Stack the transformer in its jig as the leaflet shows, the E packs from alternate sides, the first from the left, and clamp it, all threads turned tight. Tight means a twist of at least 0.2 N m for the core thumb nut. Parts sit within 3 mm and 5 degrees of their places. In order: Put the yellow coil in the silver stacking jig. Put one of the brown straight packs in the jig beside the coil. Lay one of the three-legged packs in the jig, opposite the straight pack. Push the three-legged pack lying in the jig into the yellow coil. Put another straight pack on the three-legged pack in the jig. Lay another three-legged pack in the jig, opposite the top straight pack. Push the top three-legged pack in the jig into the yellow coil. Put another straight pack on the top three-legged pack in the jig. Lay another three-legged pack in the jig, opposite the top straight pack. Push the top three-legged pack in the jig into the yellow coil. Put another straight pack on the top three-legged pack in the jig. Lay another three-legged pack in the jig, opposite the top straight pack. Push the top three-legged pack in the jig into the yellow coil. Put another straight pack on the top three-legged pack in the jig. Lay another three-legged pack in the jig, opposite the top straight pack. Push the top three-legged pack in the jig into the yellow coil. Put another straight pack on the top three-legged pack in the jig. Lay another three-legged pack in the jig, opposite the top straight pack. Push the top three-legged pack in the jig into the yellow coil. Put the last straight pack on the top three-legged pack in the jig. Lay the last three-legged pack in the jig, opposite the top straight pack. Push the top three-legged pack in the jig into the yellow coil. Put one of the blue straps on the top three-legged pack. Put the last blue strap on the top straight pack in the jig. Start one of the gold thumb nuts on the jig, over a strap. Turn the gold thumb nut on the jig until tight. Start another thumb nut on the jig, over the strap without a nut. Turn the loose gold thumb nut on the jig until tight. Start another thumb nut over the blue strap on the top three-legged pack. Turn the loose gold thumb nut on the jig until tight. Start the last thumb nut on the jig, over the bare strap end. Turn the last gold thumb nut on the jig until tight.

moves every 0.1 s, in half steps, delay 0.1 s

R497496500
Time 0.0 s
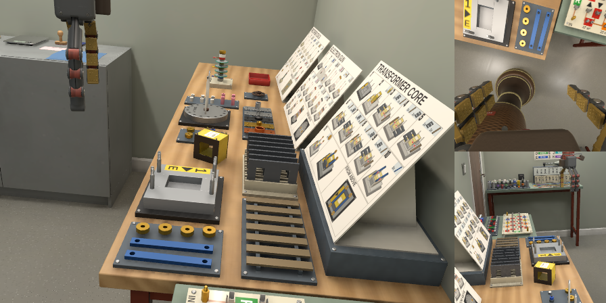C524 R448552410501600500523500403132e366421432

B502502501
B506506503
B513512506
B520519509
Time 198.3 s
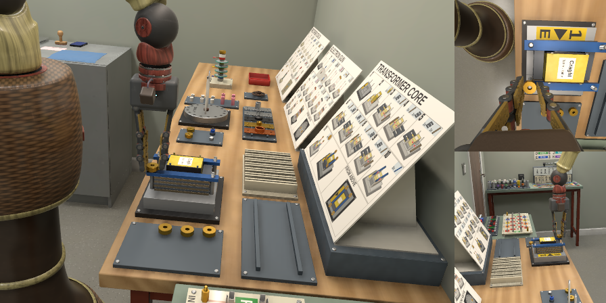C524 R470599453500600499600500501024e423440479

R496498505502502501500
hold
hold
R498498506500548500500
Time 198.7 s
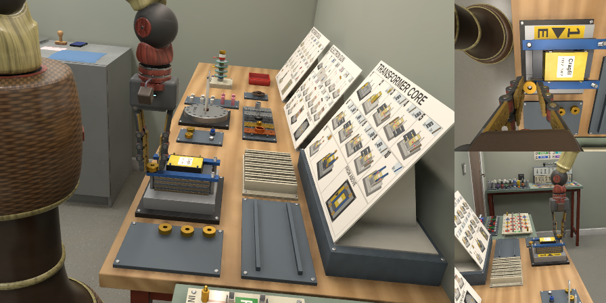C524 R470599453500600499600500499024e424439479

R499498504500588500500
R500498506500572500500
R500498506503532500500
hold
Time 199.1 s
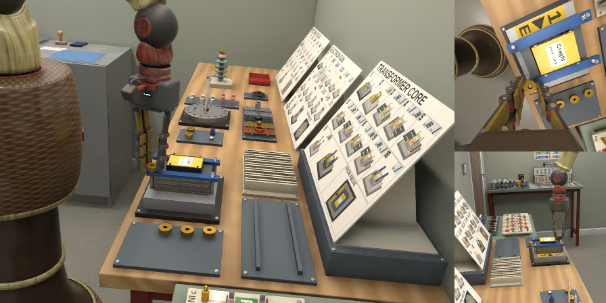C524 R470599453500600499592500460024e424439479

R502498507
R502498507501510498500
R502498507501548498500
R503498505501584498500
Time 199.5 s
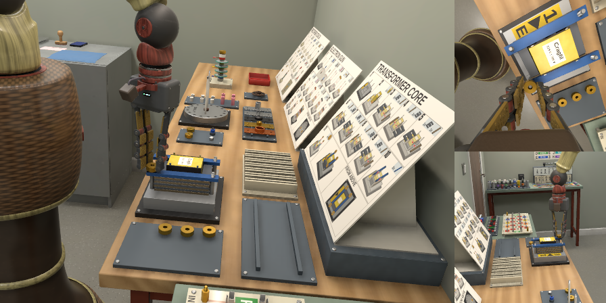C524 R470599453499600499590500455025e424439479

R500498503500570500500
hold
R500498503501508498500
hold
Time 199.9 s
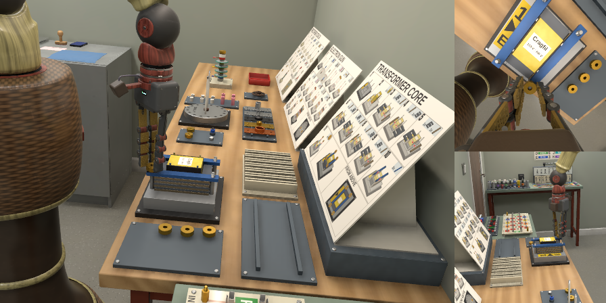C524 R470599453499600499564500424025e424440479

hold
R500496503501500498510
R500496503501500498508
hold
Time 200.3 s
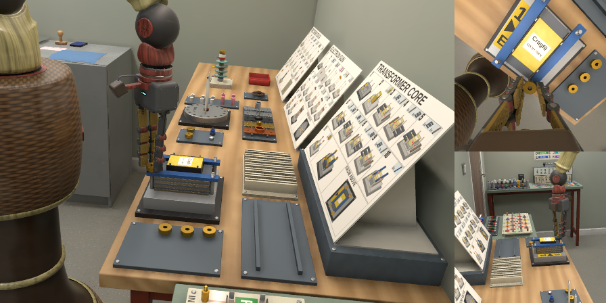C524 R470599453499600500564500423025e424440479

hold
hold
hold
hold
hold
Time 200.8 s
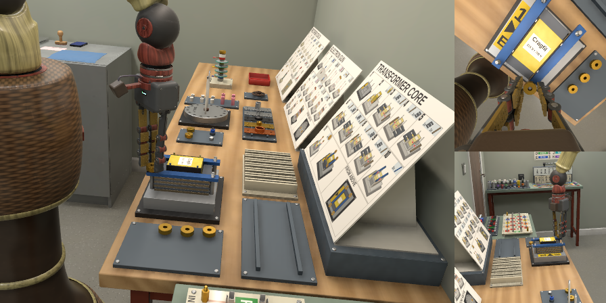C524 R471599453500600500564500423031e424440479

hold
hold
hold
hold
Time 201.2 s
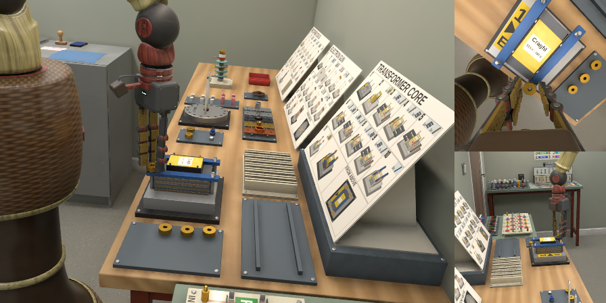C524 R471599453500600500564500423033e424439478

R500470494500484500504
R506446481500464500500
R516460453498436499500
R524498429500412500500
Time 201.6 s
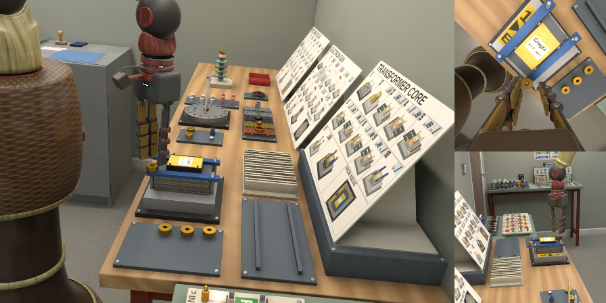C524 R472592450500600500576500435033e421437479

R528530418502398501500
R531542418500394500500
R527550426498394499500
R522556434500398497500
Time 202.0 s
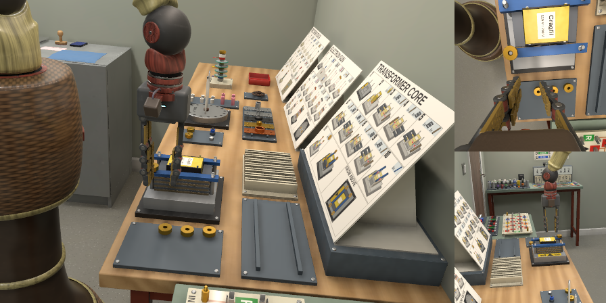C524 R478599434499600501600501502037e427444470

R515560449500406497500
R509556465498420499500
R504534483498450499500
R501512496
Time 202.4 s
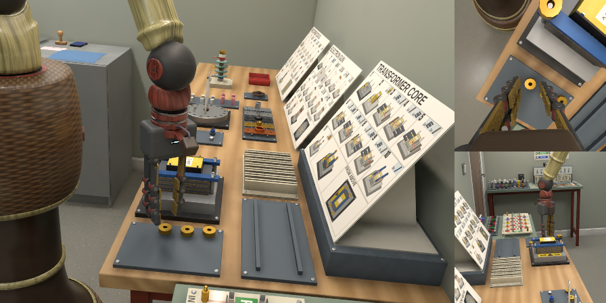C524 R481611424499600501580500560037e433455460

hold
hold
hold
R500508500
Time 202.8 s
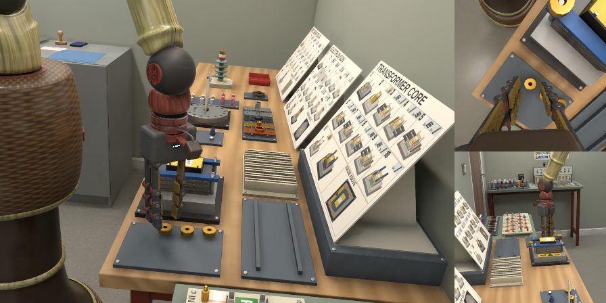C524 R481612423500600500578500563037e434456459

R500520500
R499524502
R497516500
R497506500
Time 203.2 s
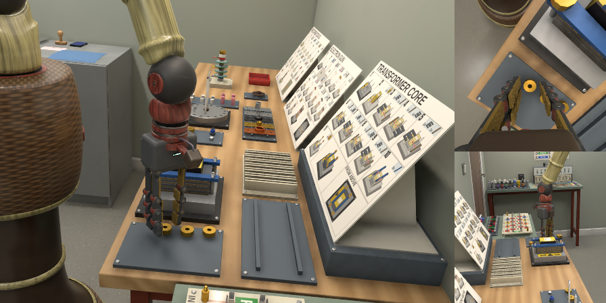C524 R481616423500600500578500563037e436459458

hold
hold
R499496502500500500479
hold
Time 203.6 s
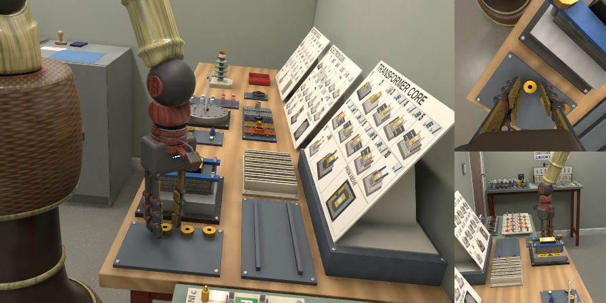C524 R481617423500600500578500563037e436460458

Re509496492
hold
hold
R496496502
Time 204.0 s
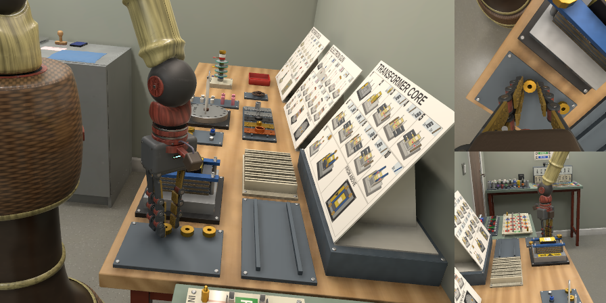C524 R482617423500600500578500563025e437459457

hold
hold
hold
hold
R501466508498496499500
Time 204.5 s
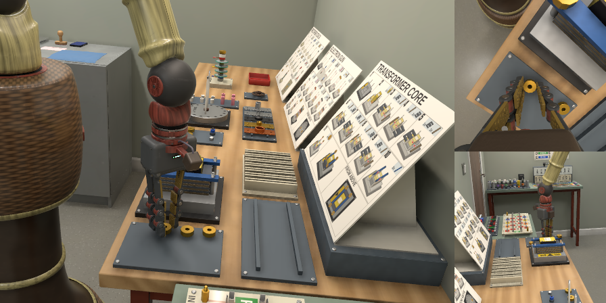C524 R481617423500600500578500563024e437459457

R507434519498492499500
R517418541500486500500
R525426563502480501500
R531434574502478501500
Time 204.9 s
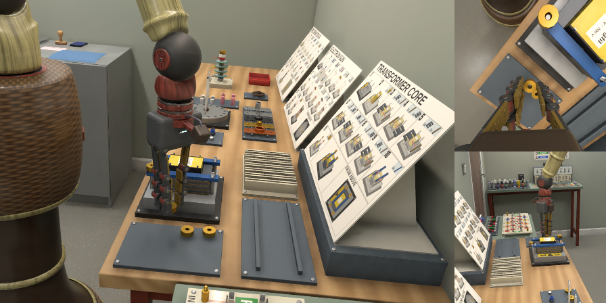C524 R484605429500600499573500568024e434452463

R534440580502480501500
R535444582501480498500
R535448585501480498500
R535454588503478500500
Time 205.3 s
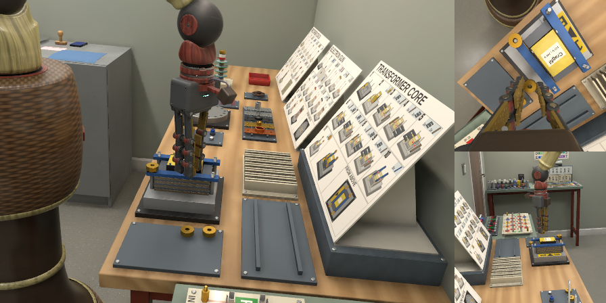C524 R492593446500600499562501578024e432444475

R538464591502478501500
R538482591502480501500
R536498587501480498500
R526520565501484498500
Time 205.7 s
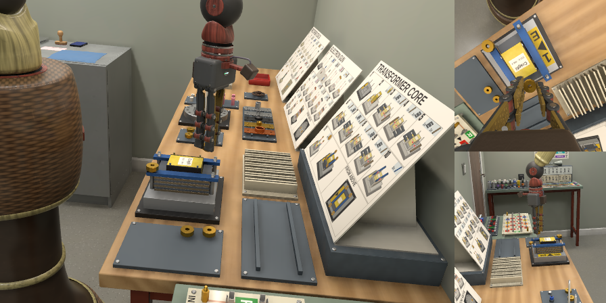C524 R500588464499600499550501587024e433441486

R514536539501486498500
R503530515
hold
R497496500
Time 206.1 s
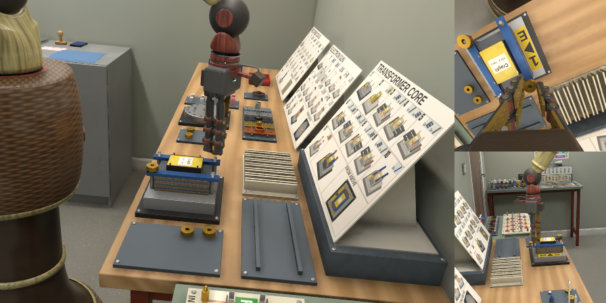C524 R504594471500600500542500591024e438444489

hold
R497498503
R500504503
R500508503
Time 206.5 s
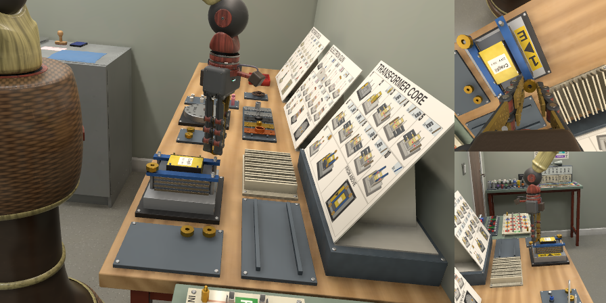C524 R504594472500600500542500591024e438444490

R499514502
R497514500
R497508500
hold
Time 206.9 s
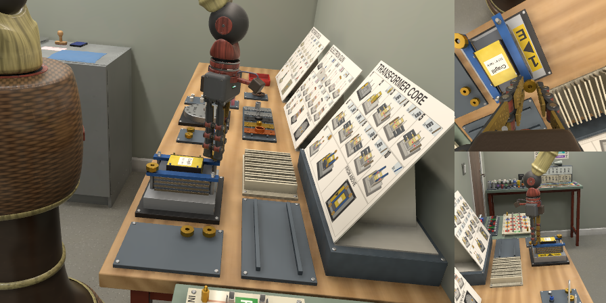C524 R504597472500600500542500591024e440446489

hold
R499496502500546500500
R499496502500594500500
R499496502498616499500
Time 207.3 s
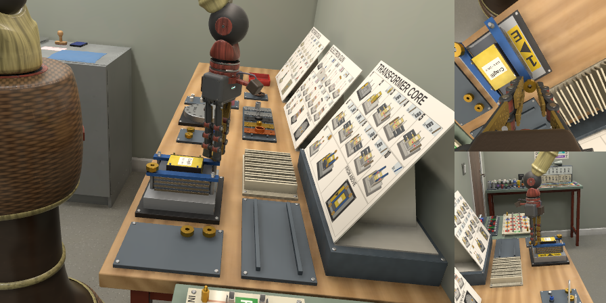C524 R504597472500600500561500580024e441446489

R499496502498618499500
R497496503498618499500
R497496503500618500500
R497496503500618500500
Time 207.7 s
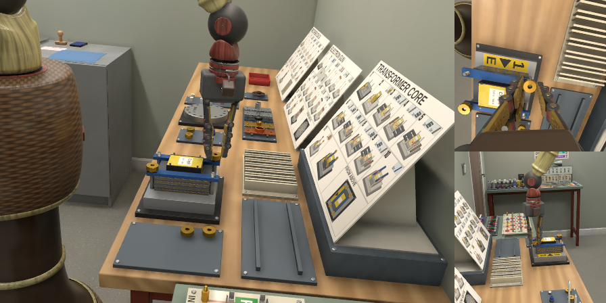C524 R504597471500600499600500508024e440446489

R497496503500618500500
R499496504500618500500
R499496504500618500500
R500496503498618499500
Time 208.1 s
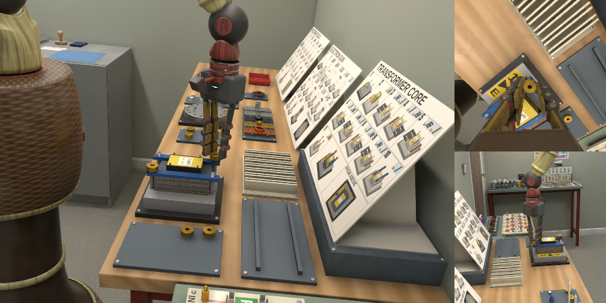C524 R504598471500600500572500430024e440447489

R500496503498618499500
R500496503500618497500
R500496503500618497500
R500496503500618497500
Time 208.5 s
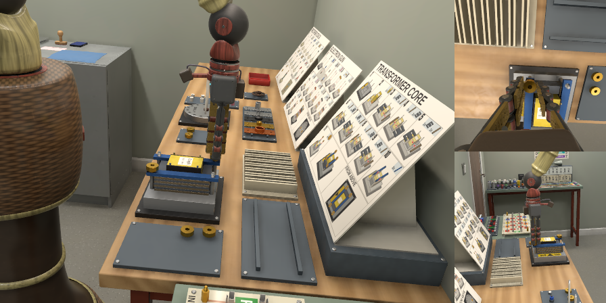C524 R504598471500600500495500400024e440447489

R500496503498618499500
R500496503498620499500
R500496503498620499500
R500496503500618497500
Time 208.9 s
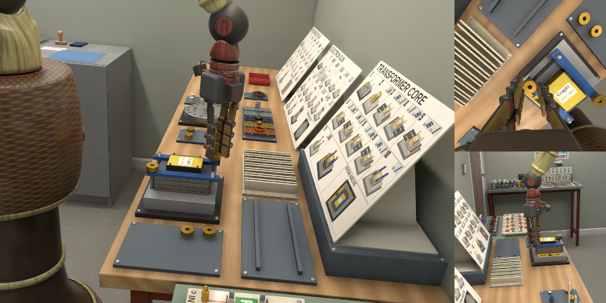C524 R504598472499600500422499438024e440447489

R502496501500618497500
R502496501498618499500
R502496501498618499500
R502496501498618499500
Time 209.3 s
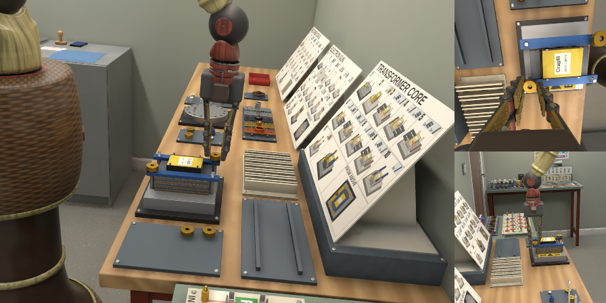C524 R504598472499600500402499518024e440447489

R502496501500618497500
R502496501497618497500
R502496501497618497500
R500496500498618499500
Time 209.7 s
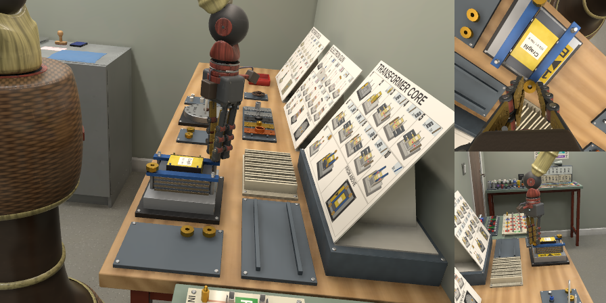C524 R504598472499600500448500585024e440447489

R500496500498610499510
R500496500498572499508
hold
hold
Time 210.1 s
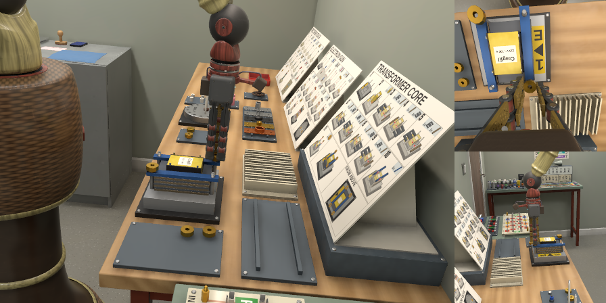C524 R504598472499600500509500600024e440447489

hold
hold
R496496502500496500500
R496492502500478500500
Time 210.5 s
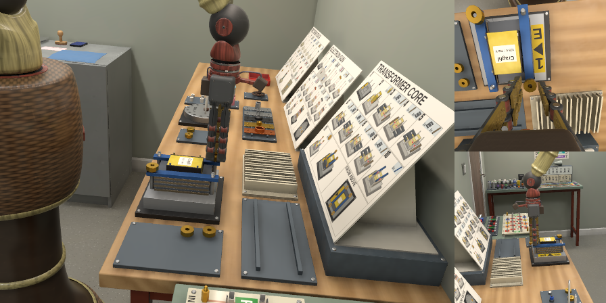C524 R504598472500600500508500600032e440447489

R496490502500452500500
R497490500500420500500
R497494500501394498500
R497496500501382498500
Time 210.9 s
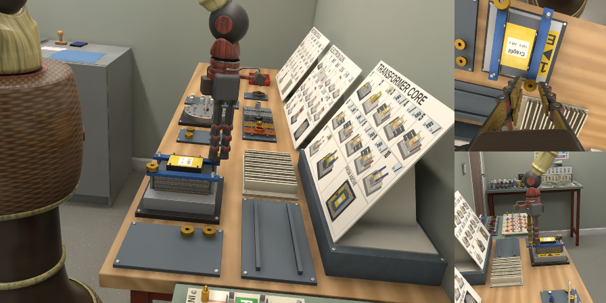C524 R504597472500600500467500594032e440446489

R496498502500380500500
R496498502500380500500
R499496502502380501500
R497496500502380501500
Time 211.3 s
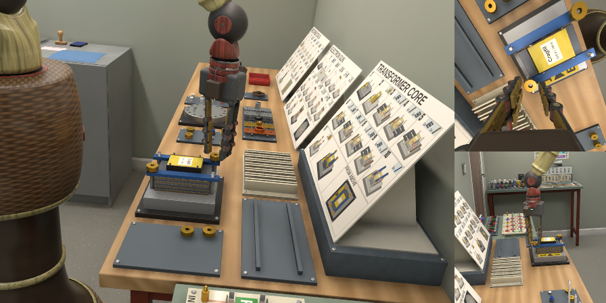C524 R504597472500600500407500536032e439446489

R497496500500380500500
R497498500500378500500
R497496500503378500500
R497496500502380501500
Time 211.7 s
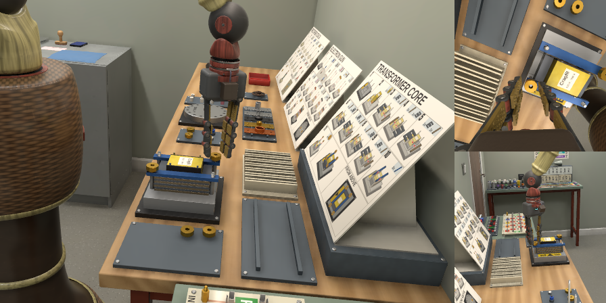C524 R504597472500600500412500452032e439446489

R497496500500380500500
R497496503500380500500
R497496503501380498500
R497496500501380498500
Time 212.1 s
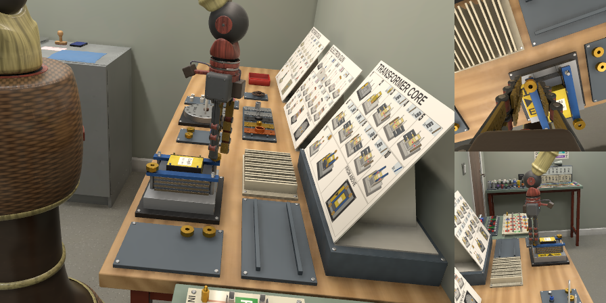C524 R504597472500600500480500402032e439446489

R497498500500380500500
R497498500500380500500
R499500502502384501500
R497504500500412500500
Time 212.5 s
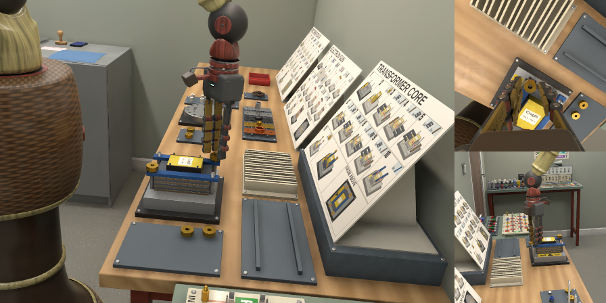C524 R504597472500600500561500421032e439447489

R497508500500444500500
R496506502500474500500
hold
hold
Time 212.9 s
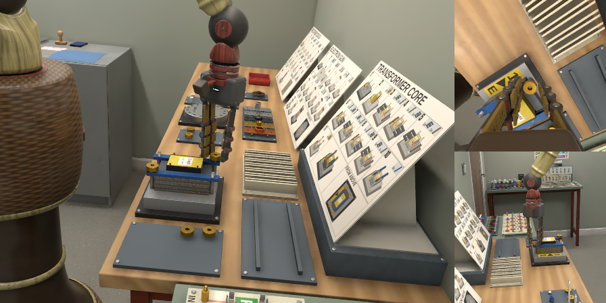C524 R504599472500600500585500447032e440448489

hold
R497498500500500500483
Re517494499
hold
R499496502
hold
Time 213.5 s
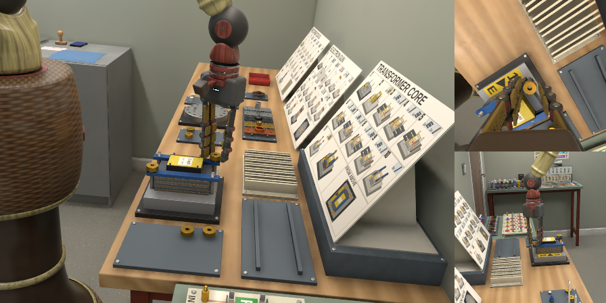C524 R504599472500600500585500447032e441447489

hold
hold
hold
hold
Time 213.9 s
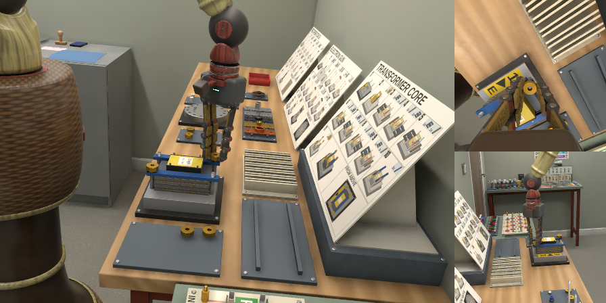C524 R504599472500600500585500447024e441447489

hold
R497496500498524499500
R497496500498570499500
R497496500498604499500
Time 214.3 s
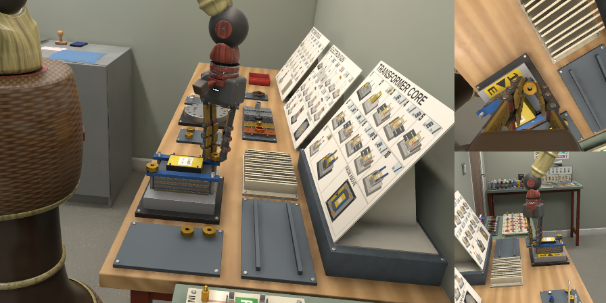C524 R504599472500600500582500442024e441447489

R497496500498616499500
R497496500498618499500
R497496503498618499500
R497496503498618499500
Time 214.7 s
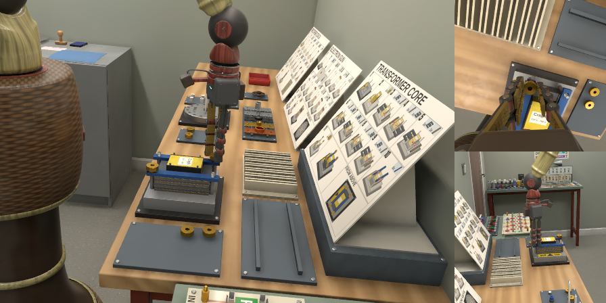C524 R504599471500600500517500401024e441447489

R497496503498618499500
R497496503500618500500
R497496503500618500500
R499496504500620500500
